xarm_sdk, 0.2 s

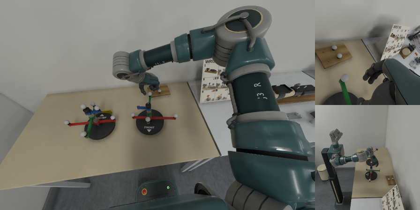R 539 -25 228, 2 0 -100, 52 -85 1, 38, tips 15 20 124, 24 73 125, 6 73 125, -10 41 66, -21 40 59. Base. Head -8 52. Camera 129 -12 631, 61 -8 -79, -14 -99 0
arm.set_servo_cartesian([539.3, -24.6, 228.4, 179.6, -0.9, 31.3])
arm.set_gripper_position(334)
arm.move_thumb(15.2, 20.3, 123.8)
arm.move_index(24.0, 72.9, 125.0)
arm.move_middle(6.4, 73.2, 125.0)
arm.move_ring(-10.1, 40.6, 66.0)
arm.move_little(-21.1, 39.6, 59.0)
base.move(0.0, 0.0, 0.0)
head.move(-8.0, 52.0)

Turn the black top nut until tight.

arm.set_servo_cartesian([490.7, -18.1, 237.2, 179.6, -0.2, 43.7])
arm.set_gripper_position(333)
arm.move_thumb(15.1, 20.6, 123.7)
arm.move_index(23.9, 72.6, 125.0)
arm.move_middle(6.3, 72.8, 125.0)
arm.move_ring(-10.1, 40.6, 66.2)
arm.move_little(-21.6, 39.6, 58.2)
base.move(-0.1, 0.1, 0.0)
head.move(-7.9, 52.0)
